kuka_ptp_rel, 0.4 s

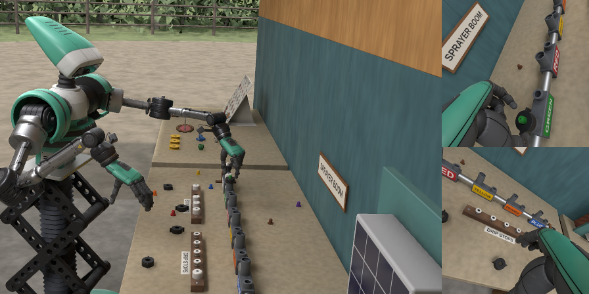R joints 8 55 25 113 59 -89 6, 450 -443 1029, 0 0 -100, 100 1 0, 96, tips 15 -12 123, 21 106 124, 4 106 125, -13 107 122, -28 104 102. L joints 82 28 -74 67 74 -57 1, 661 87 968, 1 0 -100, -81 58 -1, 29, tips 17 -17 124, 15 -78 125, 6 -44 67, -10 -43 58, -22 -39 53. Torso joints 279. Base. Camera 962 -1810 1632, -17 94 -28, 98 19 4

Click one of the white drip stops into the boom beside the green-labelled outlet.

R: PTP_REL {A1 0.06, A2 0.03, A3 -0.05, A4 0.03, A5 0.00, A6 -0.02, A7 0.06}
L: PTP_REL {A1 2.18, A2 9.99, A3 3.16, A4 10.65, A5 3.13, A6 -5.82, A7 0.33}
L: GRIP(29.3)
L: SET_index({index_x 0.2, index_y 1.3, index_z 0.0})
L: SET_middle({middle_x 0.0, middle_y 0.1, middle_z 2.7})
L: SET_ring({ring_x 0.1, ring_y 1.2, ring_z 4.4})
L: SET_little({little_x -0.4, little_y -0.7, little_z 3.5})
